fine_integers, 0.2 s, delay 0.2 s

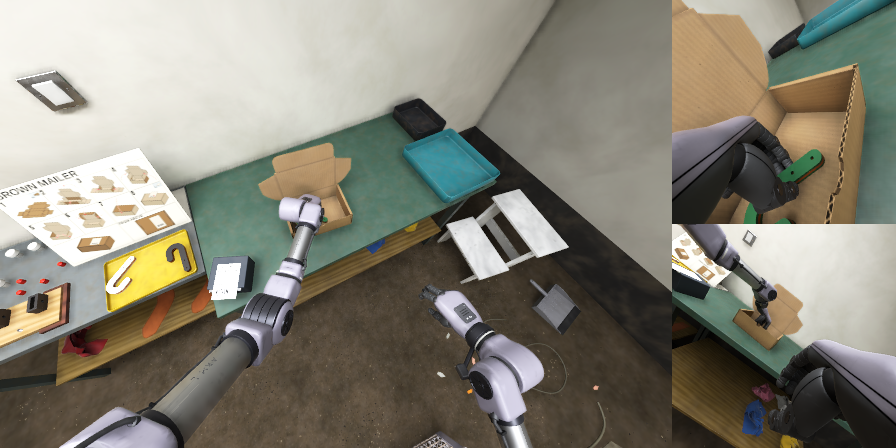R 359 -237 133, 28 20 -94, 77 54 35, 30, tips 15 25 124, 22 69 125, 5 69 125, -11 40 66, -27 38 60. L 663 156 19, 0 0 -100, -98 20 0, 15, tips 15 -30 124, 22 -60 126, 5 -59 126, -12 -43 55, -28 -39 51. Base. Head 8 62. Camera 224 9 803, 47 7 -88, 14 -99 0
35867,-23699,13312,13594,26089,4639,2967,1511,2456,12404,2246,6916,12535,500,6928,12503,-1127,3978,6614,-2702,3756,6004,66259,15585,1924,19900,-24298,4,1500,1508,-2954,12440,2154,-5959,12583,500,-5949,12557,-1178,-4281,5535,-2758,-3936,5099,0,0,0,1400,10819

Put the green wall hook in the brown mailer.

35878,-23698,13316,13592,26090,4639,2976,1520,2415,12398,2237,6920,12522,500,6916,12473,-1122,3975,6544,-2693,3753,5933,66268,15601,1945,19905,-24305,-3,242,1558,-2895,12443,2154,-5964,12583,500,-5954,12559,-1167,-4286,5528,-2736,-3944,5092,31,-3,1,1409,10820
